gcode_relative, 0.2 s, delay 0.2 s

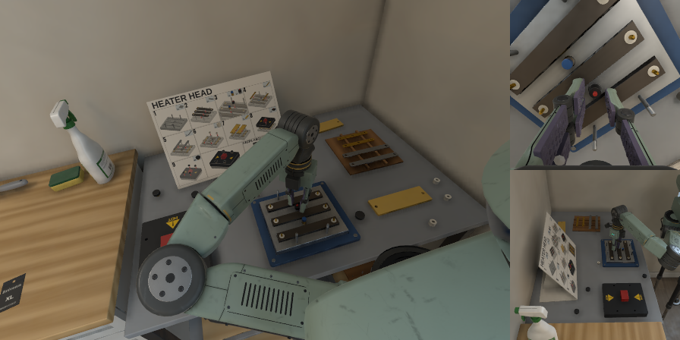R 564 41 905, 0 0 -100, 65 76 0, 25. Base. Camera 160 205 1459, 71 -10 -69, -25 -96 -11

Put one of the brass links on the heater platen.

G91 G1 X21.3 Y-33.5 Z13.7 A-0.1 B-0.1 C-5.2 S25.0
